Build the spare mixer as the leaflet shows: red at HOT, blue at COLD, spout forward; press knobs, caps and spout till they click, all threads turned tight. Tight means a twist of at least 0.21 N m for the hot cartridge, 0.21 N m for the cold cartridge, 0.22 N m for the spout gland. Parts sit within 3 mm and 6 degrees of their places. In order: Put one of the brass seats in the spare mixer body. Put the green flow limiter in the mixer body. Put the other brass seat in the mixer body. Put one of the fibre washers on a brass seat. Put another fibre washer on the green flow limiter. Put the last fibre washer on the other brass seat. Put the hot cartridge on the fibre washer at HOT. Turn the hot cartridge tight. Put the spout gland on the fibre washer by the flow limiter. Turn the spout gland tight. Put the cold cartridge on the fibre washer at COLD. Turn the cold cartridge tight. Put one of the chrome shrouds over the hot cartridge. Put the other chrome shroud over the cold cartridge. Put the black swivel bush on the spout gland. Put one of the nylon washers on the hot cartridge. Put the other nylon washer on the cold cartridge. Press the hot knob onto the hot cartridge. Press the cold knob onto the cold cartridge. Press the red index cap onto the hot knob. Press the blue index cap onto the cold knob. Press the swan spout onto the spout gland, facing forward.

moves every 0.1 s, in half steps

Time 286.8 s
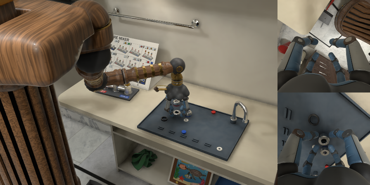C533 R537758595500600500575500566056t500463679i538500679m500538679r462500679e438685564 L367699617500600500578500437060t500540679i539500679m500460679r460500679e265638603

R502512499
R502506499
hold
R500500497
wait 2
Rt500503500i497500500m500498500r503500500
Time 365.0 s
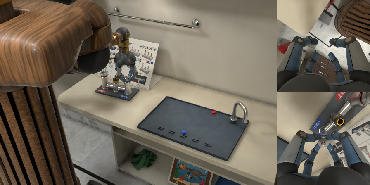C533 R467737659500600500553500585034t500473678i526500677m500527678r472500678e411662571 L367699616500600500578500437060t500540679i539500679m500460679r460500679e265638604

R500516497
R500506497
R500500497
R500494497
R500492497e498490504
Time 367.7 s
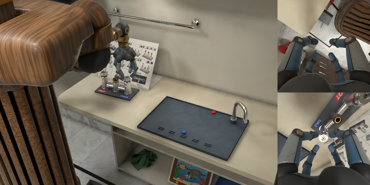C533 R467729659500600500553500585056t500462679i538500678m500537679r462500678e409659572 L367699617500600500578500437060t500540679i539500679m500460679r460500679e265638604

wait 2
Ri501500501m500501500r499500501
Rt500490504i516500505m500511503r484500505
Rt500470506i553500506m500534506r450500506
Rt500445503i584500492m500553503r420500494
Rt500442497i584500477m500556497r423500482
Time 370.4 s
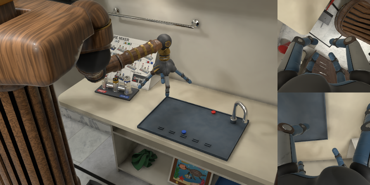C533 R526739629500600500486500599115t500427679i646500658m500561679r354500658e439676571 L367699617500600500578500437060t500540679i539500679m500460679r460500679e265638603

R594516447500468500500t500511500m500488500e570518497
R595516449500468500500t500512500m500488500e572516496
R596514447502470499500t500512500m500488495e573514492
R596514447502470499500t500512500m500488490e575512491
R596516447502468499500t500512500m500489487e576508489
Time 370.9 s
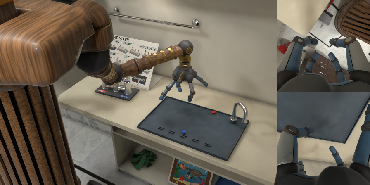C533 R552744615499600500457500590078t500445679i646500658m500542674r354500658e459680570 L367699617500600500578500437060t500540679i539500679m500460679r460500679e265638603

R596518447502468499500t500512497m500488489e578506488
R595516449502470499500t500512492m500489494e578502485
R593516450500470497500t500511489m500496497e578500485
R586516453500472497500t500512488m500496499
R575516459502476499500t500511492
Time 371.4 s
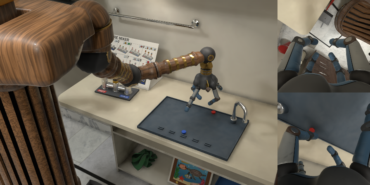C533 R578749602499600499432500573045t500465667i646500658m500529663r354500658e481681566 L367699617500600500578500437060t500540679i539500679m500460679r460500679e265638603

R559512468502480499500t500508496m500497500
R542510476502486499500t500501502m500497499
R523510487502492499500t500498501i496500504m500491495r505500504
R509510492502496499500t500498499i501500500m500500501r499500500
R503506497500498497500t500501498m500502502
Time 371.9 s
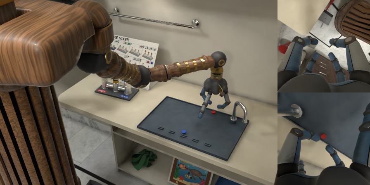C533 R588752597499600500423499564033t500470664i644500659m500522661r357500660e490681562 L367699617500600500578500437060t500540679i539500679m500460679r460500679e265638603

Rt500504499
R499500498m500502500
Rm500501500
hold
hold
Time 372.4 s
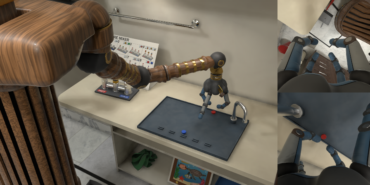C533 R588753597500600500423500564033t500474663i645500658m500526663r354500657e489682562 L367699617500600500578500437060t500540679i539500679m500460679r460500679e265638603

R500510497
R500520497
R500528497e509498498
R502530499e509498498
R502528499e509502495
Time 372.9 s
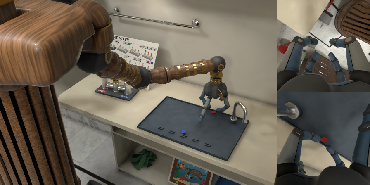C533 R588760597500600500423500564033t500474663i645500658m500526663r354500657e490682561 L367699617500600500578500437060t500540679i539500679m500460679r460500679e265638603

R500526497e508504494
R500518497
R500510497
R500504497
hold
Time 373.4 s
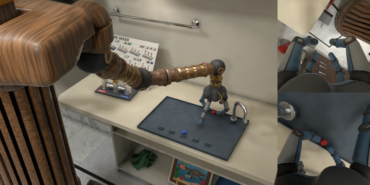C533 R588763597500600500423500564033t500474663i645500658m500526663r354500657e491683560 L367699617500600500578500437060t500540679i539500679m500460679r460500679e265638603

R499500498
hold
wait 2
Rt500506500m500494500
Rt500511500m500489500
Rt500512500m500488500
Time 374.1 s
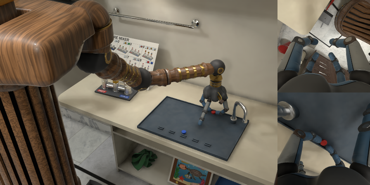C533 R588764597500600500423500564023t500479663i645500658m500522663r354500657e491683560 L367699617500600500578500437060t500540679i539500679m500460679r460500679e265638603

Rt500502499i500500499m500497498r501500501
R500500497t500503496i497500503m500494495r506500505
Ri493500505r508500506
Rt500504498i493500505m500494497r508500506
Ri493500506r508500506
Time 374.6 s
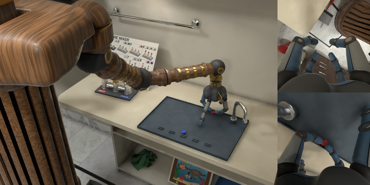C533 R588763597500600500423500564017t500482663i637500664m500519663r362500663e491683560 L367699617500600500578500437060t500540679i539500679m500460679r460500679e265638603

Ri492500505r508500505
Ri492500505r508500505
Ri493500504r507500505
R500496497i492500504r505500503
R499490498i493500504r506500504
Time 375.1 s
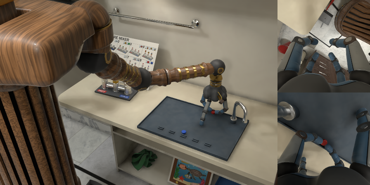C533 R588763597500600500423500564017t500482663i626500672m500518663r372500671e491683560 L367699617500600500578500437060t500540679i539500679m500460679r460500679e265638603

R494484502500502500500i495500503r507500504
R489482506501504502500
R479482512501504502500
R466478522500506500500
R451474532500510500500
